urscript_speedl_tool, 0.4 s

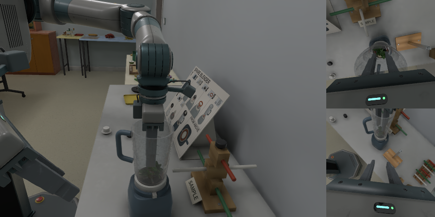R -156 277 277, 34 87 37, 73 0 -68, 44. L -12 356 464, 1 100 0, 8 0 -100, 34. Base. Camera 550, 3 42 91, 100 -6 0

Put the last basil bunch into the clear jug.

speedl(in_tool([0.000, 0.000, 0.000, 0.00, 0.00, 0.00]), a=5) # right
rq_move(167) # right
speedl(in_tool([0.002, 0.000, -0.175, 0.00, 0.00, 0.00]), a=5) # left
rq_move(188) # left
set_base([0.000, 0.000, 0.000])
